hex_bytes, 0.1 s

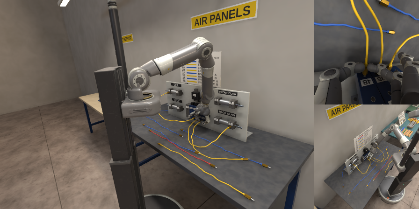R 300 611 1294, -12 93 33, -64 -33 69, 5, tips 0 -17 159, 30 96 176, 0 11 161, -30 96 176. Base. Camera 701, -3 31 95, 100 10 0

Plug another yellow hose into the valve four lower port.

7F57FF7FF800800800FFF800800800800800800800800800800800800800800800
